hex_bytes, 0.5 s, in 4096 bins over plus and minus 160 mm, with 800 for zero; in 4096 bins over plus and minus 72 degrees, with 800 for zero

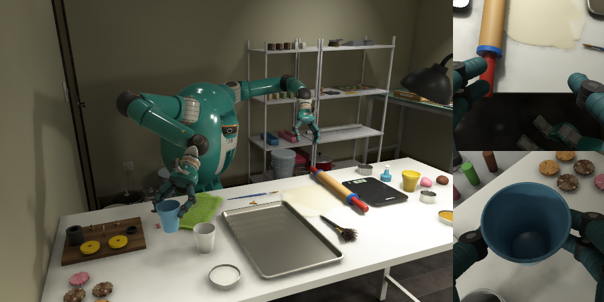R -178 487 885, -33 60 -72, -91 1 42, 55, tips 0 -38 146, 12 35 147, -12 33 146. L 356 477 1501, -4 76 -65, -93 -27 -26, 73, tips 0 46 146, 12 -45 146, -12 -44 147. Base. Camera 652, -1 33 94, 100 3 0

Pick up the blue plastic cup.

7056142C1903699825AF18008008008008008008008008008FE8A86F179688561C6A8800800800800800800800800800800800800
